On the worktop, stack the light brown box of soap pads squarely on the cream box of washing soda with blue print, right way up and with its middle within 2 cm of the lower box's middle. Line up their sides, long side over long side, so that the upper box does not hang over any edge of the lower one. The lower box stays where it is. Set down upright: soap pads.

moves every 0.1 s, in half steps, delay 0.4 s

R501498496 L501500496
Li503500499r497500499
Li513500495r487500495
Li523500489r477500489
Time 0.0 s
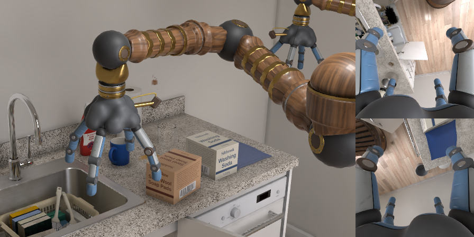C521 R605644757497600502543500590196t500390679i609500679m500609679r391500679e700591709 L458647554499600507595503469196t500610679i610500679m500390679r390500679e533586620

Li529500483r471500483
Li523500484r477500484
Li513500490r487500490
Li506500495r494500495
Li504500496r496500496
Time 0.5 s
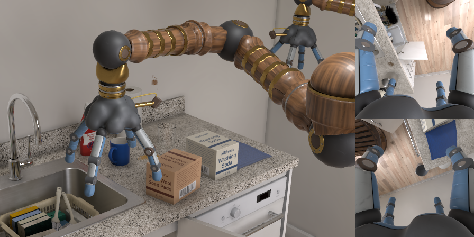C521 R605644757496600502543500590196t500390679i609500679m500609679r391500679e700591709 L458647554499600507595503469196t500610679i627500672m500390679r373500672e533586620

Li502500498m500501500r498500498
L501502506t500494500m500506500
L503506522503500500500t500488500m500512500
L507512543504502498500t500488500m500512500
L510518559504504498500t500491500m500510500
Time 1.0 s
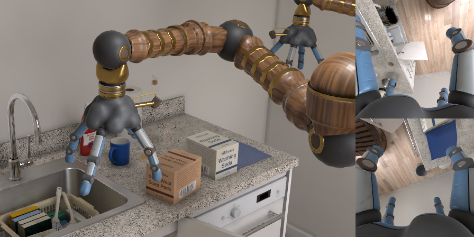C521 R605644757496600502543500590196t500390679i609500679m500609679r391500679e700591709 L458647554499600507595503469196t500610679i644500659m500390679r356500659e533586620

L512522575505504496500t500495500m500504500
L514524587506504495500t500504501m500504501e547512521
L514526592508504496500t500494502i499500500m500519502r501500500e546510518
L515528595511506496500t500500499i503500497m500501499r497500497e543510516
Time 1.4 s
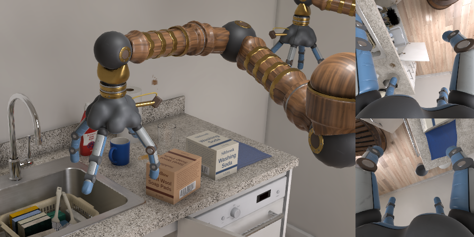C521 R605644757497600502543500590196t500390679i609500679m500609679r391500679e700591709 L459649561500600508595503468175t500597679i643500660m500403679r357500660e538588623

L516528596512506494500t500498499m500501499e540508513
L516528596512506494500t500501498i505500496m500491498r495500496e537506511
L515528595512506494500i505500496r495500496e531506509
L515526595512508494500i505500496m500496500r496500496e525506507
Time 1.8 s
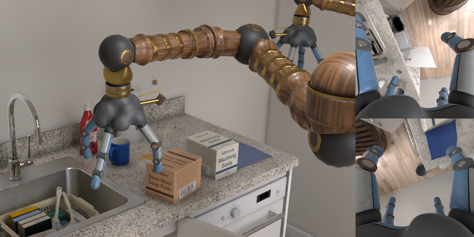C521 R605644757497600502543500590196t500390679i609500679m500609679r391500679e700591709 L461654579502599512594502466166t500596680i642500661m500411680r358500661e546590627

L514526597513508493500i502500498r498500498e521506506
L514528597515508494500r498500498e516506505
L515528595515508494500r496500496e512508504
L515526595515506494500e508510503
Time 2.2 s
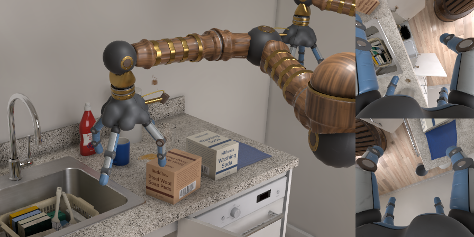C521 R605644757497600502543500590196t500390679i609500679m500609679r391500679e700591709 L465660601508598519592500462165t500593679i644500660m500409679r356500660e554591629

L515528595515506494500e503510502
L515528595515508494500e503510502
L515530595513508493500e499512502
L515532595513506493500e492514501
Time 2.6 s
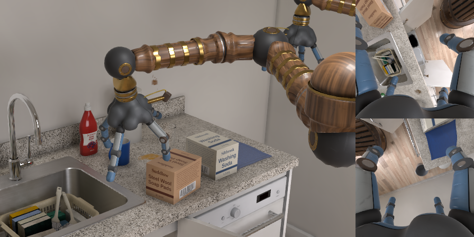C521 R605644757497600502543500590196t500390679i609500679m500609679r391500679e700591709 L468666623514595527590499456167t500593679i646500658m500407679r357500660e559592631

L516532593515506494500e493520502
L517534592514506495500e490524503
L517536592514506495500e489524501
L517538592514506495500e484526501
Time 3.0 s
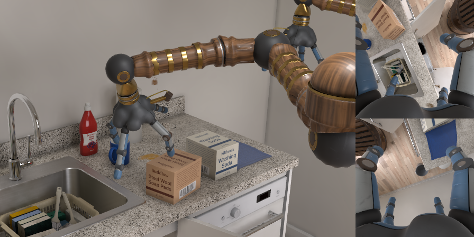C521 R605644757496600502543500590196t500390679i609500679m500609679r391500679e700591709 L473674648522591535587498450167t500593679i646500658m500407679r357500660e560595631

L520542589512506494500e484532501
L521546587511506496500e480532500
L520548582512504497500
L522550573510502497500
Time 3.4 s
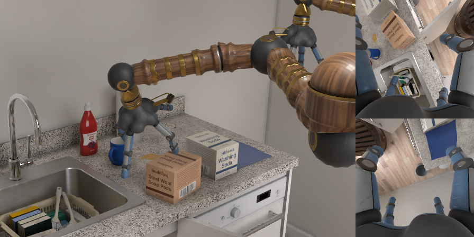C521 R605644757496600502543500590196t500390679i609500679m500609679r391500679e700591709 L476680667528587541584498447167t500593679i646500658m500407679r357500660e559598632

L520546559508502499500
L518542545508502499500
L514536531
L511528519503500500500
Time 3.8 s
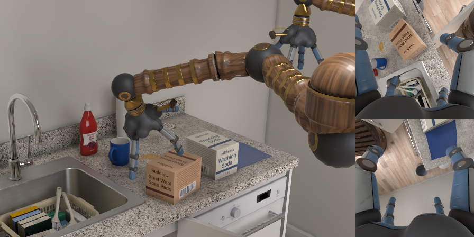C521 R605644757497600502543500590196t500390679i609500679m500609679r391500679e700591709 L481690687533583545582499442167t500593679i646500658m500407679r357500660e556604632

L505516509503500500500
L502506501
hold
hold
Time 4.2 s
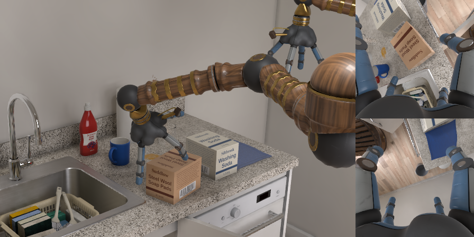C521 R605644757496600502543500590196t500390679i609500679m500609679r391500679e700591709 L486700699535580548581500441167t500593679i646500658m500407679r357500660e555611632

hold
hold
hold
L499496494
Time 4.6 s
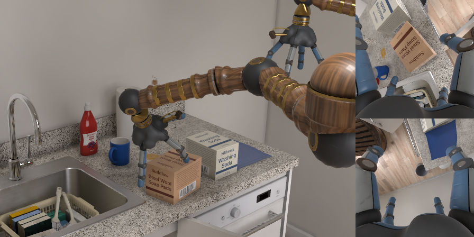C521 R605644757497600502543500590196t500390679i609500679m500609679r391500679e700591709 L487702701536580548581500441167t500593679i646500658m500407679r357500660e555613632

hold
L499496494
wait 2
L504510508501500498500t500496500m500503500r497500497e485506496
L511522521504500498500t500496501m500505501r498500498
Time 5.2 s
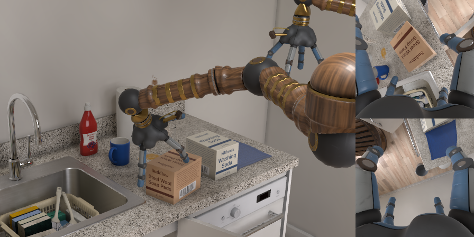C521 R605644757496600502543500590196t500390679i609500679m500609679r391500679e700591709 L487702700536580548581500441167t500593679i646500658m500407679r357500660e555613632

L517534533505500496500t500487502i495500504m500518502r501500500
L521546542505500496500t500500501i500500499m500501500r497500497
L524552544505500496500t500492500i497500502m500513500r497500498
L527554541t500505499i503500497m500498499r493500494
L525548532503498500500t500500499m500501499r495500495
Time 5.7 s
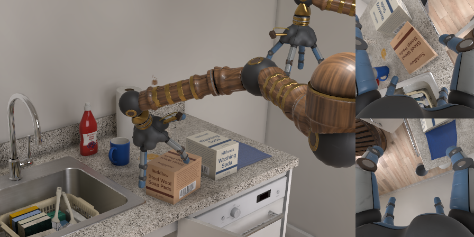C521 R605644757496600502543500590196t500390679i609500679m500609679r391500679e700591709 L488704703536579549581500441162t500590679i646500658m500409679r357500661e554614632

L522538524t500499499e489530494
L517526518t500492500i499500501m500511499r501500500
L511516509t500497500i501500500m500500499r499500499
L506508502m500498500
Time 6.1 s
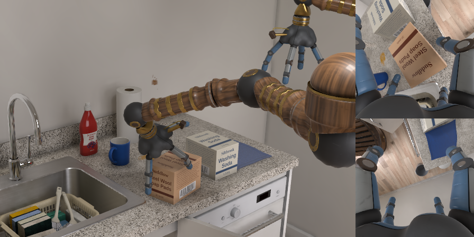C521 R605644757496600502543500590196t500390679i609500679m500609679r391500679e700591709 L493716713539577551580499440144t500584680i643500659m500420680r357500660e552623631

hold
hold
Lt500498500m500503500
Lt500492500m500509500
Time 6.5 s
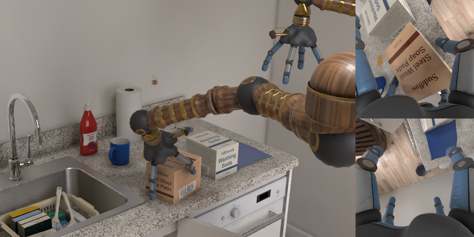C521 R605644757496600502543500590196t500390679i609500679m500609679r391500679e700591709 L496723717538577552581500441138t500581679i645500658m500424679r356500658e552627630

Lt500488500m500512500
Lm500512500
Lt500494500m500512500
Lt500494500m500499500
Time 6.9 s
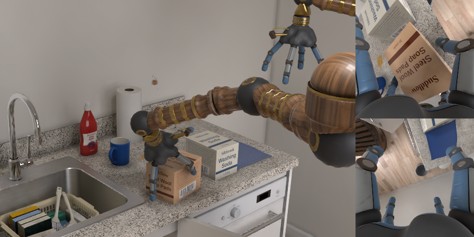C521 R605644757497600502543500590196t500390679i609500679m500609679r391500679e700591709 L496723718538577552581500441142t500581679i646500657m500420679r354500657e552627630

Lt500496499m500506499r501500501
Lt500486498i496500503m500522497r505500505
Lt500477495i492500506m500538491r508500506
Lt500474495i492500506m500541490r508500506
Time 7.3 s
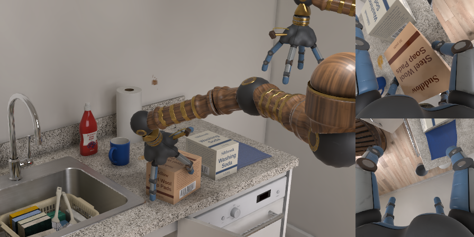C521 R605644757497600502543500590196t500390679i609500679m500609679r391500679e700591709 L496723718538577552581500441122t500571679i646500657m500430679r354500657e552627630

Lt500471494i492500506m500542489r508500506
Li492500506r508500506
Li492500505r508500505
Li492500505r508500505
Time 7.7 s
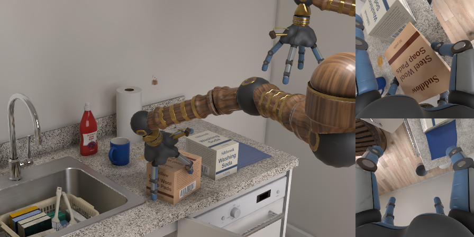C521 R605644757497600502543500590196t500390679i609500679m500609679r391500679e700591709 L496723718538577552581500441117t500568679i639500663m500432679r362500663e552627630

Li492500505r508500505
Li492500505r508500505
L501486496i491500505r509500505
L501474496i491500504r507500504
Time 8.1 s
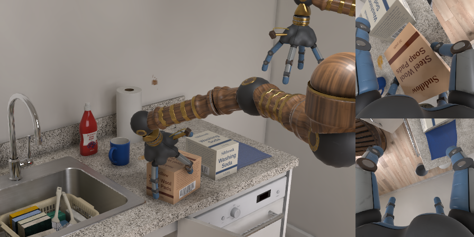C521 R605644757496600502543500590196t500390679i609500679m500609679r391500679e700591709 L496723718538577552581500441116t500567679i631500669m500432679r370500669e552627630

L501456498
L501440498500496500500i496500502m502541489r504500502
L504428498500488500500e524454508
L509418502500478500500e541444512
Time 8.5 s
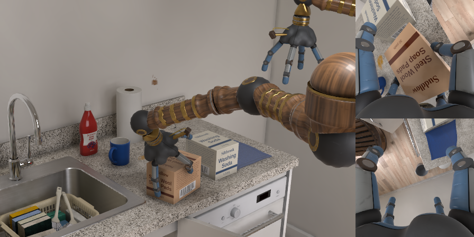C521 R605644757497600502543500590196t500390679i609500679m500609679r391500679e700591709 L496722718538577552581500441116t500567679i621500675m499432679r379500675e552627630

L512418507500472500500e554444509
L514420511500468500500e558446507
L517428513500466500500e559454505
R498498496 L521436516500466500500e562462502
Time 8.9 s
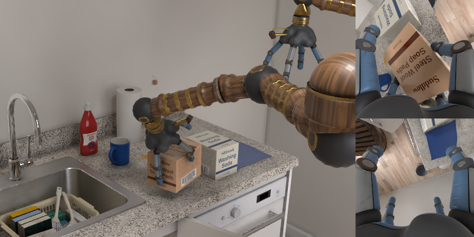C521 R605644757497600502543500590196t500390679i609500679m500609679r391500679e700591709 L497709718535576554585500447116t500567679i616500677m499432679r381500676e557619632

L524444521500466500500e561468499
L526448525502466501500e561470497
L531456529502468501500e559480495
L534462531500468500500e555486495
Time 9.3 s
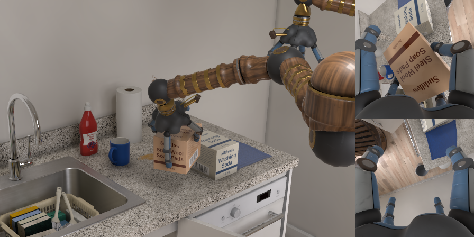C521 R605644757496600502543500590196t500390679i609500679m500609679r391500679e700591709 L500692723518576562596499472116t500567679i616500677m500432679r382500676e576603634

L536468535499466502500e555494495
L536472538500466503500e552502495
L538480539502466501500e548508494
L539486541502466501500e542514495
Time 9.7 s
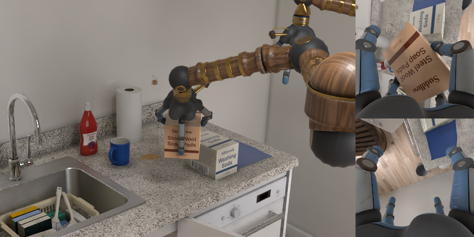C521 R605644757497600502543500590196t500390679i609500679m500609679r391500679e700591709 L505684729505576565600499494116t500567679i616500677m500432679r382500676e587598633

L539492541502466501500
L541494542502466501500
L541494545502468501500
L541496545502470501500
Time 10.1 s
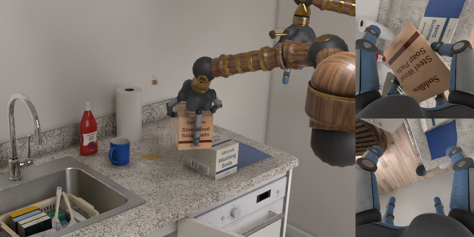C521 R605644757497600502543500590196t500390679i609500679m500609679r391500679e699591709 L512679738488576563598499520116t500567679i616500677m500432679r382500676e600596631

L541498545500470500500
L543498546500472500500
L543500546502474501500
L542504548502476501500
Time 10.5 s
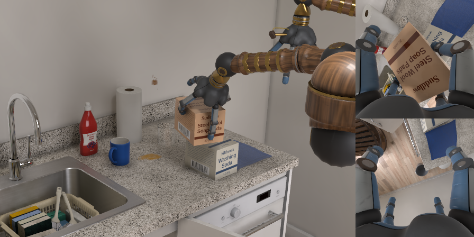C521 R605644757497600502543500590196t500390679i609500679m500609679r391500679e699591709 L521679750471576558589499546116t500567679i616500677m500432679r382500676e609604630

Re493504502 L538510539502482501500e442548513
L528518529502490501500e439536511
L518520516503496500500e451528508
L509518505e464520505
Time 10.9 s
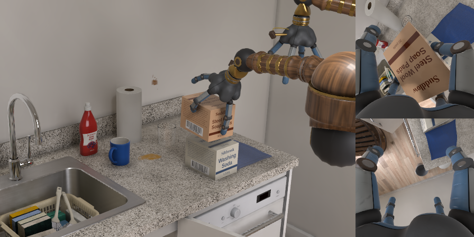C521 R605644757496600502543500590196t500390679i609500679m500609679r391500679e699591709 L531680761459577550577500563116t500567679i616500677m500432679r382500676e606616631

L504510498e472512504
L502500494
hold
hold
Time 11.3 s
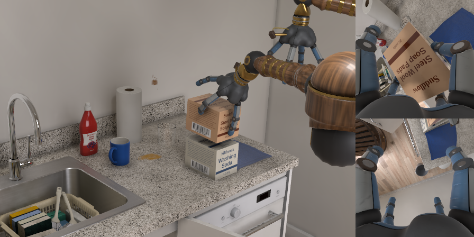C521 R605645757497600502543500590196t500390679i609500679m500609679r391500679e699591709 L535684766456576547574500568116t500567679i615500677m500432679r382500676e600621633

hold
hold
hold
L499492492
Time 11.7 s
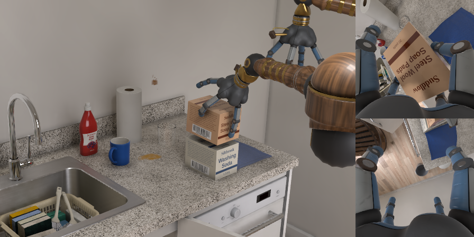C521 R605644757496600502543500590196t500390679i609500679m500609679r391500679e699591709 L535686767457576548574500567116t500567679i615500677m500432679r382500676e599622633

hold
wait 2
L501498493498500499500
L501502493
L499506494497500498500
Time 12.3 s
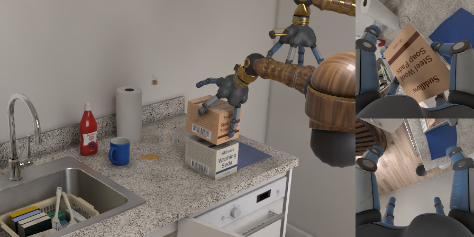C521 R605644757497600502543500590196t500390679i609500679m500609679r391500679e699591709 L535685766457576548574500567116t500567679i615500677m500432679r382500676e599622633

L499508494495498496500
L498508493495498496500
L501510493497500498500
L501508493t500472493m502540489
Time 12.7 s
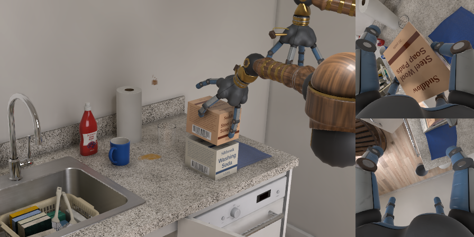C521 R605644757496600502543500590196t500390679i609500679m500609679r391500679e699591709 L535687766457577547574500567116t500567679i615500677m500432679r382500676e598622633

L502506491
L502502491
L500500490
L500498490
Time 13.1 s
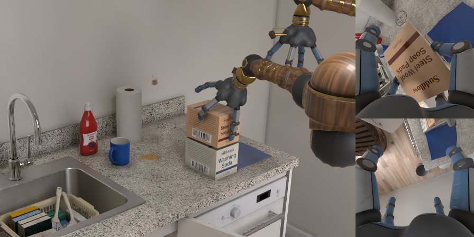C521 R604644757497600502543500590196t500390679i609500679m500609679r391500679e699591709 L534690767458580544573501568116t500567679i615500677m500432679r382500676e591623634

hold
hold
L500498490t500486498m501521497
Lt500501500m500501500r501500500
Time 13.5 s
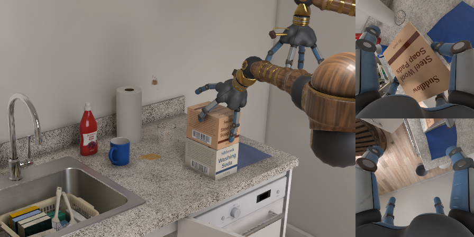C521 R605644757496600502543500590196t500390679i609500679m500609679r391500679e700591709 L535691767458579544573501568116t500567679i615500677m500432679r382500676e590624634

Lm500499500r500499500
Lt500501500m500499500r499500500
Lt500501500m500499500r499500500
Lt500501500m500499500
L503492490t500517500i515500492m500484500r487500493
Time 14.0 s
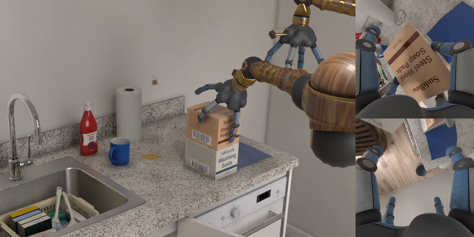C521 R605644757497600502543500590196t500390679i609500679m500609679r391500679e699591709 L535692767459579544573500568118t500568679i615500677m500431679r383500676e591624634

L508482483t500526499i520500489m500476499r484500490
L516470477t500525499i520500488m500477499r485500490
L523458470t500517499i516500489m500482499r488500491
L529444462t500508500i511500491m500491500r488500490
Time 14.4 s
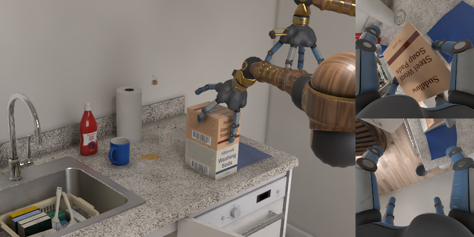C521 R605644757497600502543500590196t500390679i609500679m500609679r391500679e699591709 L535692767458580544573501568125t500571679i616500677m501427679r381500676e590625634

L536434454t500504500i507500494r490500492e567460486
Re492506504 L537430453i503500497e562456482
L534432456t500499500i505500496e553462483
L531444461t500499500e539474485
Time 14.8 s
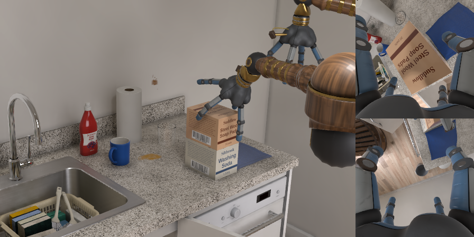C521 R605644757497600502543500590196t500390679i609500679m500609679r391500679e699591709 L538685763459579545574500567181t500601679i640500662m500400679r362500664e601621632

L526444467e530474488
L521460470e520484490
L516464479e511482493
L511478486e499496502
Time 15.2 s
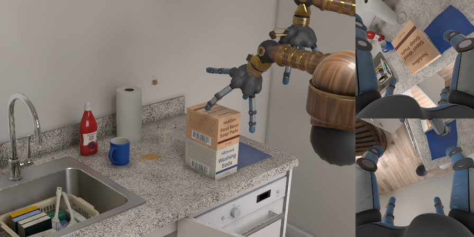C521 R605644757496600502543500590196t500390679i609500679m500609679r391500679e699591709 L546671754459579545574500567185t500602679i644500660m500398679r354500658e620612627

L505488491e493502502
Le489508507
hold
hold
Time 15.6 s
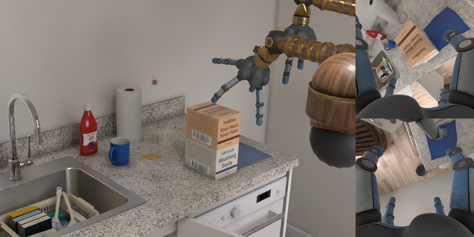C521 R605644757497600502543500590196t500390679i609500679m500609679r391500679e699591709 L551663749458579545574501568185t500602679i646500657m500398679r354500658e628605623

hold
hold
hold
L500498497
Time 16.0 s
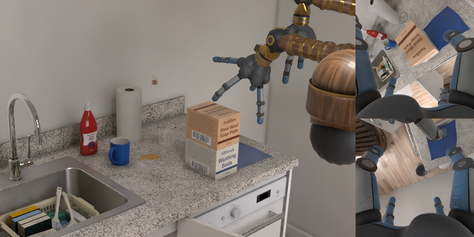C521 R605644757497600502543500590196t500390679i609500679m500609679r391500679e699590709 L551663749458579544574501568185t500602679i646500657m500398679r354500658e628605623

hold
hold
hold
hold
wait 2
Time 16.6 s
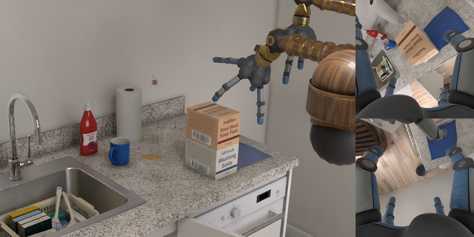C521 R605644757496600502543500590196t500390679i609500679m500609679r391500679e699590709 L551663749458579544574501568185t500602679i646500657m500398679r354500658e628605623

hold
hold
hold
hold
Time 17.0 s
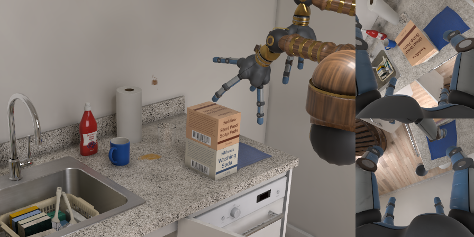C521 R605644757496600502543500590196t500390679i609500679m500609679r391500679e699590709 L551663749458579544574501568185t500602679i646500657m500398679r354500658e628605623

hold
hold
hold
hold
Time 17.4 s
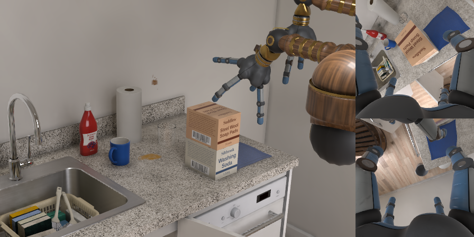C521 R605644757496600502543500590196t500390679i609500679m500609679r391500679e699590709 L551663749458579544574501568185t500602679i646500657m500398679r354500658e628605623

done
